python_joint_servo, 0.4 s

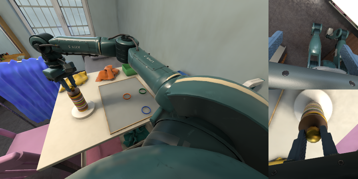R joints 100 22 -93 67 -82 94 -157, 566 -127 195, 0 0 -100, -37 93 0, 27. L joints -18 136 45 112 136 -89 47, 350 225 343, 0 0 -100, 0 -100 0, 110. Torso joints 353. Base. Head -50 41. Camera 84 -64 490, 49 -58 -65, -76 -65 0
right.servo_j([1.743, 0.379, -1.622, 1.164, -1.427, 1.645, -2.733])
right.gripper.move(0.027)
left.servo_j([-0.320, 2.368, 0.790, 1.954, 2.379, -1.548, 0.823])
left.gripper.move(0.110)
torso.move(0.353)
base.move(0.000, 0.000, 0.000)
head.move(-0.868, 0.711)

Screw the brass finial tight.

right.servo_j([1.770, 0.377, -1.677, 1.162, -1.387, 1.615, -1.913])
right.gripper.move(0.018)
left.servo_j([-0.322, 2.370, 0.790, 1.953, 2.380, -1.548, 0.822])
head.move(-0.866, 0.711)
